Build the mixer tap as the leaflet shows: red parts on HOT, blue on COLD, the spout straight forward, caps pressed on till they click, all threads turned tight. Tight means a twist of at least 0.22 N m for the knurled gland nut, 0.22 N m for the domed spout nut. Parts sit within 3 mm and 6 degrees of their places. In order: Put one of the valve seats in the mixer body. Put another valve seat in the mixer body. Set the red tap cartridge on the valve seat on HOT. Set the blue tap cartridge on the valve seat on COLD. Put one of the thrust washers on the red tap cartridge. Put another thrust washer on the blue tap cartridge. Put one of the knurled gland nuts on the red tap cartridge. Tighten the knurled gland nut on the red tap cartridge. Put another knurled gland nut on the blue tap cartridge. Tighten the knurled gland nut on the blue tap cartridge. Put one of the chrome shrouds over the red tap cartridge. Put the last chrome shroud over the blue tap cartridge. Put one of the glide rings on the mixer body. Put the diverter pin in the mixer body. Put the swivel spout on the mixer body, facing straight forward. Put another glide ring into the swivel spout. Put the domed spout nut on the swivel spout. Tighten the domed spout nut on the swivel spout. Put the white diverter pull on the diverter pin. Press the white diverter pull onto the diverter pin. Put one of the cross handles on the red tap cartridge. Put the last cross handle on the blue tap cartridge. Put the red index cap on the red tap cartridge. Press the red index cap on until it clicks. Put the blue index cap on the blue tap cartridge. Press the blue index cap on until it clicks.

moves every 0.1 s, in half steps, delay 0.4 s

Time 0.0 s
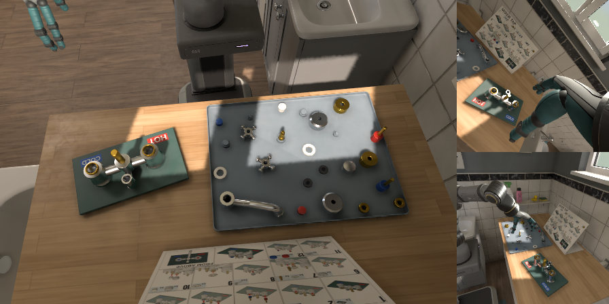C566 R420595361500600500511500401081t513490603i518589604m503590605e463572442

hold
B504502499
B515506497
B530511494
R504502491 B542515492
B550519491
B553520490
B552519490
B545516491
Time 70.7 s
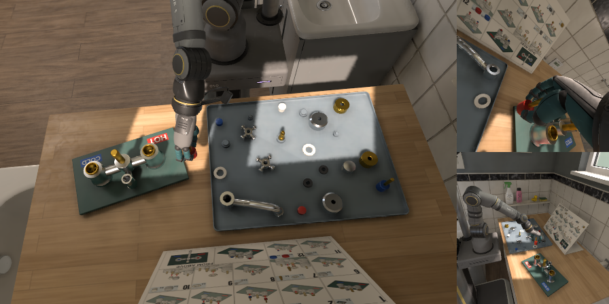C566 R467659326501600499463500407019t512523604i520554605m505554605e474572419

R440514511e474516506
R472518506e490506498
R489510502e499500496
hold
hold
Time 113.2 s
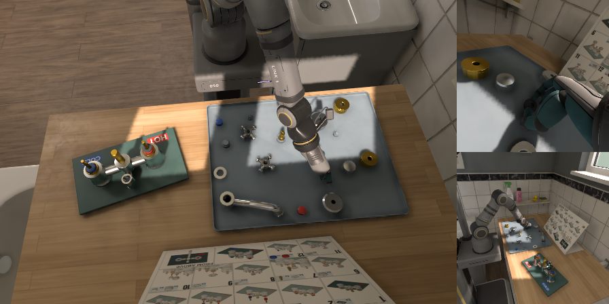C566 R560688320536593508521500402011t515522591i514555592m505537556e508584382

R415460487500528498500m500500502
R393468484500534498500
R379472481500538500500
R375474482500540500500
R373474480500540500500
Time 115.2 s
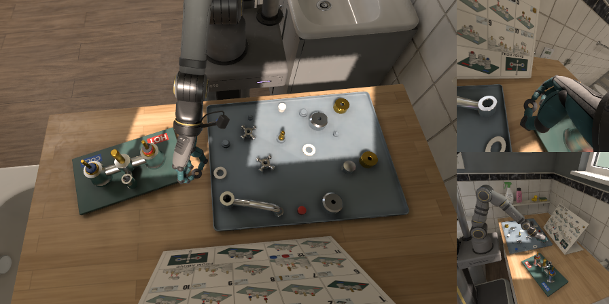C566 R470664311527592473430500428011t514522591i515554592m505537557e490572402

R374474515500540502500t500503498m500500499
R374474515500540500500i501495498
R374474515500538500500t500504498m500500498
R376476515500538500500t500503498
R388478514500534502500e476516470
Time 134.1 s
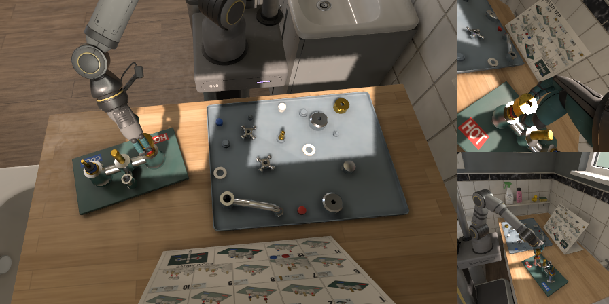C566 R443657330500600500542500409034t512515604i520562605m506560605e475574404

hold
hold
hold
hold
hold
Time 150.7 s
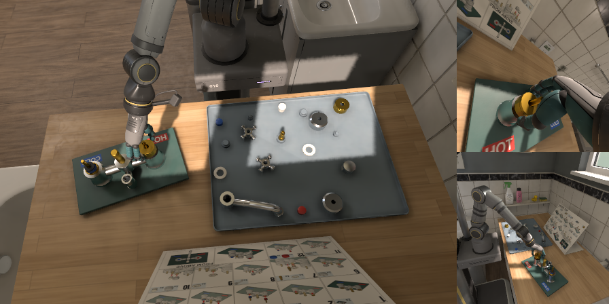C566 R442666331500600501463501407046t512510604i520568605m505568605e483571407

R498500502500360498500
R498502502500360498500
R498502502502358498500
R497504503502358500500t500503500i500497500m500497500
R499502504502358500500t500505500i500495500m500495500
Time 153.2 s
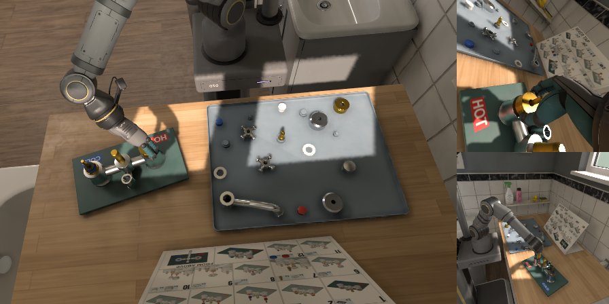C566 R442666330500600501561500421035t513517604i520565605m505564605e470577399

R499500496500580502500
R499500494500562502500
R499500494500552502500
R499500494500550502500
R497500493500548502500
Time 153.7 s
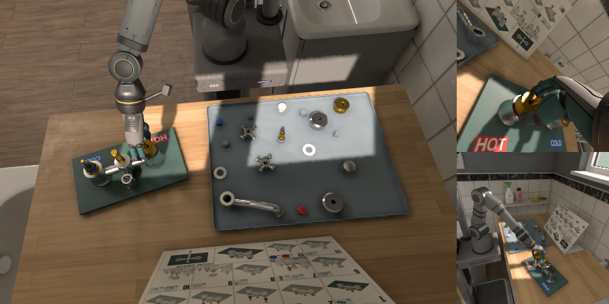C566 R442666331501600501472501404034t513518604i520565605m505563605e483571407

R497500493500542502500
R495500493502534502500
R495500493502528502500
R495500493502526502500
R495500493502526502500
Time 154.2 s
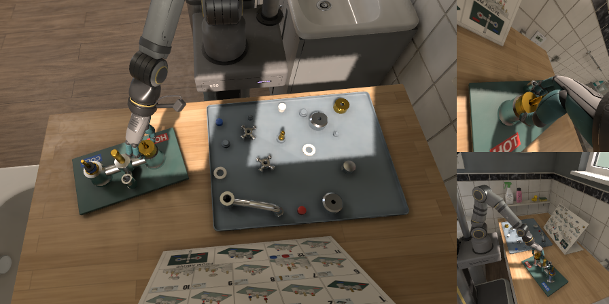C566 R442666331501600500436501423034t512517604i520565605m505563605e492571404

R495500495502526502500
R495500495502526502500e532512478
R495498495502528502500
R495498495502528502500
R495498493502528502500
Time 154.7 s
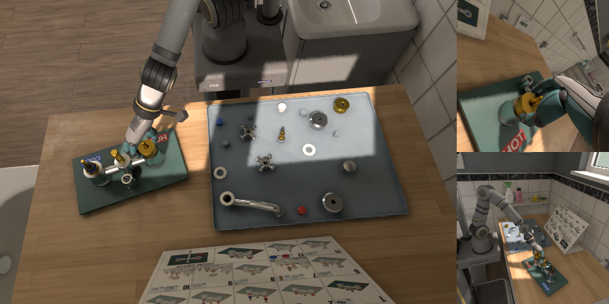C566 R442666331501600500420501440034t511517604i520564605m505563605e499573399

R495500495502554502500
R493500494503592503500e563554430
R493498494503624503500t505518496
R493498494503636503500
R495500495502640502500m500497500
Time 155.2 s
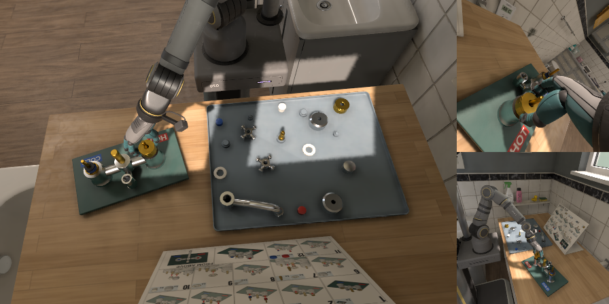C566 R443666331501600499409501459035t511517604i520564605m505563605e507577394

R495500495502640502500t505517497i499497500m501498500
R495500497502640500500t503508499i500499500m500499500
R495500497504638501500t501499500i501500500m500500499
R494500499504606499500t501498500i500501500m500500499
R496500499504558499500t502498500i500502500m500501500
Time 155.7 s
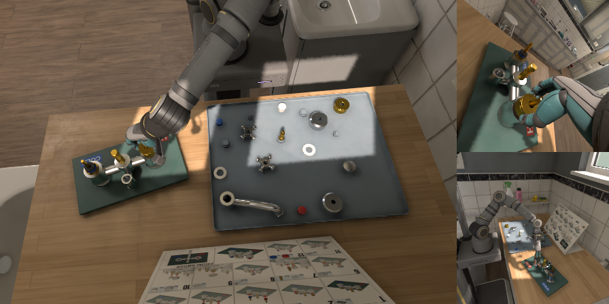C566 R443666331500600499414501551035t510515604i519563605m505562605e513594374

R500500500502486498500t501498500i500503500m500501500
R502500500500422498500t501496500i500504500m500503500
R502498500500380498500t500497500i500502500
R502498500500364500500
R500498500502358502500t501500500
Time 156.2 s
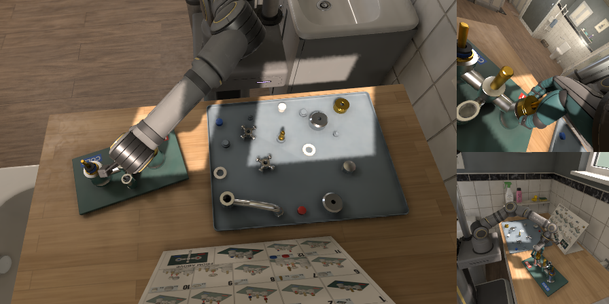C566 R441666330499600500476500597040t511513604i519565605m505565605e502605364

R500500500502356502500i500501500
R502500500502356500500
R502500500502358500500t501501500
R502500500500374500500
R500502500500396500500
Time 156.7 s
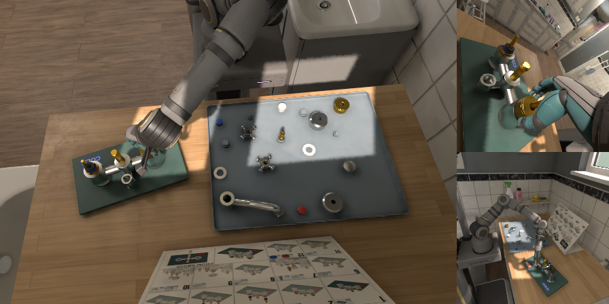C566 R442666330500600499408500540045t511510604i520567605m505567605e514588380

R500502498500412500500
R500500498500422500500m501501500
R498496498498432500500
R498494500498442500500
R498494500498448500500
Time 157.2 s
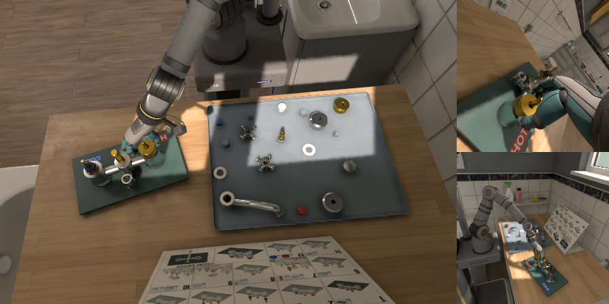C566 R442667331501600501415501448045t512510604i520568605m505567605e500574398

R498496500498452500500e463498518
R500496498500452500500
R501498496500444500500
R501498496500424500500
R498498498498404500500
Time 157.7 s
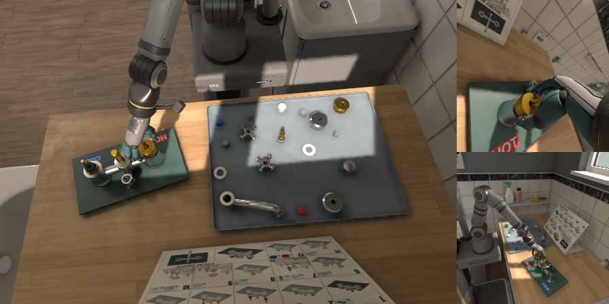C566 R442667331500600501449501414045t512510604i520568605m506568605e485571406

R499498496496384499500
R498498498498370498500e424536462
R498500500500362498500
R498500502500358498500
R499502504500358498500
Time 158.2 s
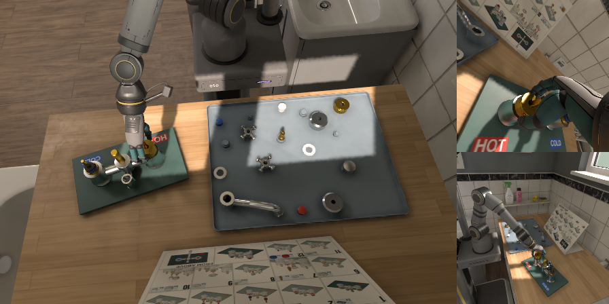C566 R442666330499600501502501400045t512510604i520568605m506568605e477573404

R500504502502358500500t500501500i500499500m500499500
R500504502502360500500t500505500i500495500m500495500
R498502502502360500500
R498502502504394501500t500505500i500495500m500495500
R498502502503442503500t500504500i500501500m500501500
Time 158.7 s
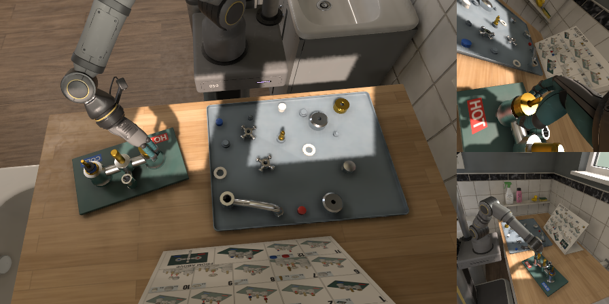C566 R442666330500600499588499453045t512510604i520568605m506568605e460586392

R498502502502480502500t500504500m500501500
Rt500499500i500499500m500499500
R498500502t501505499i500495499m500495499
R498500502502502500500t501511498i500492499m500491498
R498500502502534500500t501516497i500491499m500491498
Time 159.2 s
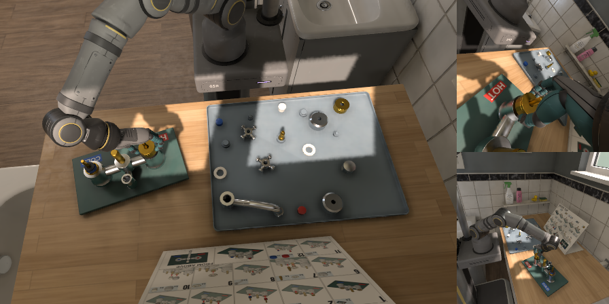C566 R442666330500600500595500530038t513516605i520567605m506566605e457596382

R498500500500582500500
R498500500500620502500t502515497i499491499m500491498
R498500500500638500500
R498500500500620500500
R498500500500590500500
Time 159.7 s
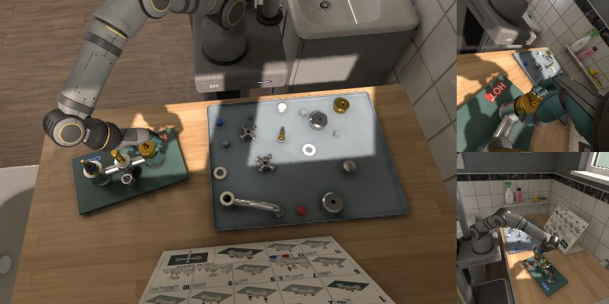C566 R442666330500600500599500513035t512518604i521565605m506565605e457594385

R498500500500562500500
R498500500500550500500
R498500500500546500500
R500500498500548500500
R500500498500570500500
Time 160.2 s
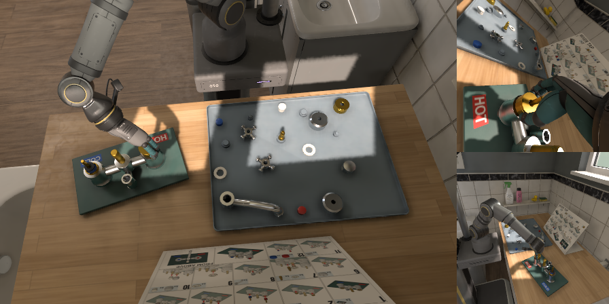C566 R442666330500600500577500436035t513517605i521565605m506564605e464581397

R500500498500600500500
R500500498500618500500
R500500498500620500500
R498502498502610500500
R498500498500588500500
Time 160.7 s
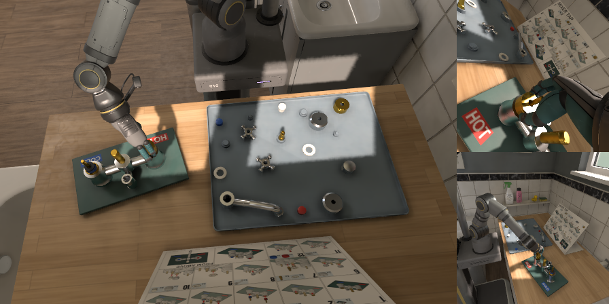C566 R442666330500600500538500407035t513517605i520564605m506563605e471576402

R498500498500568502500t501517496m499494499
R498502498500556502500
R499502496500550502500
R499502496500550500500
R499502496502556500500
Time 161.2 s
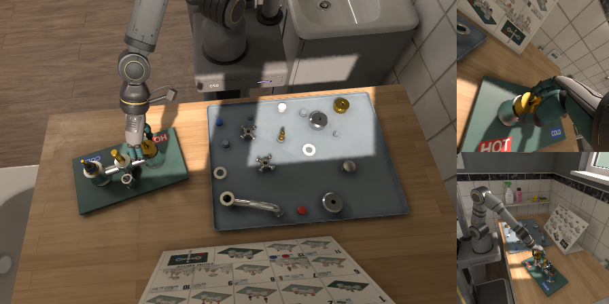C566 R442666331501600501462501408035t513516605i520564605m506563605e483571407

R497502497502566500500
R497500497501576504500
R495500497501584504500
R495500497501604504500
R495500497502624502500
